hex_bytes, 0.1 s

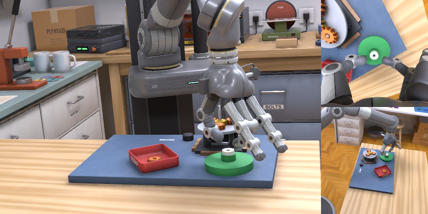R 114 371 1096, 0 100 0, 57 0 -82, 38, tips 0 -32 158, 30 125 157, 0 30 160, -30 124 157. Camera 445, -2 25 97, 100 8 0

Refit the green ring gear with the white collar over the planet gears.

7FC80184E800800800BF3800800800800800800800800800800800800
